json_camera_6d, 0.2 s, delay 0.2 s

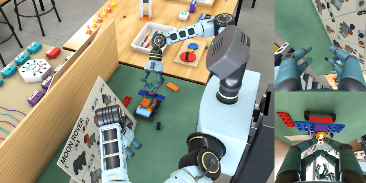R 61 -10 1373, -16 99 6, 96 17 -22, 12, tips 18 -13 129, 19 15 131, -19 5 127, -19 -5 127. L -36 195 1051, 20 54 82, -75 -46 48, 43, tips 19 30 131, 19 -29 131, -19 -30 131, -19 30 131. Base. Camera 1973, -3 -71 -71
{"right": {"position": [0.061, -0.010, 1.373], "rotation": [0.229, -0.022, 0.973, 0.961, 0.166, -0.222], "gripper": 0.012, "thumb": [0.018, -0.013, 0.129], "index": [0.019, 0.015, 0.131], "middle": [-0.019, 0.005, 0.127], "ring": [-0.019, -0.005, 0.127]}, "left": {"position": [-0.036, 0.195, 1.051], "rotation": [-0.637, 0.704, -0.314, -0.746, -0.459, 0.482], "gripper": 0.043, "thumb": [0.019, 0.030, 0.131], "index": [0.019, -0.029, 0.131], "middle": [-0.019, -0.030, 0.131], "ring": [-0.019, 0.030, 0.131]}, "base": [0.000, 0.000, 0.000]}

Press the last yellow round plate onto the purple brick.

{"right": {"position": [0.059, -0.007, 1.377], "rotation": [0.269, 0.025, 0.963, 0.950, 0.158, -0.269], "gripper": 0.000, "thumb": [0.019, 0.007, 0.119], "index": [0.019, -0.018, 0.111], "middle": [-0.019, -0.017, 0.112], "ring": [-0.019, 0.016, 0.112]}, "left": {"position": [-0.036, 0.195, 1.051], "rotation": [-0.637, 0.704, -0.314, -0.746, -0.460, 0.482], "gripper": 0.043, "thumb": [0.019, 0.030, 0.131], "index": [0.019, -0.029, 0.131], "middle": [-0.019, -0.029, 0.131], "ring": [-0.019, 0.031, 0.131]}, "base": [0.000, 0.000, 0.000]}
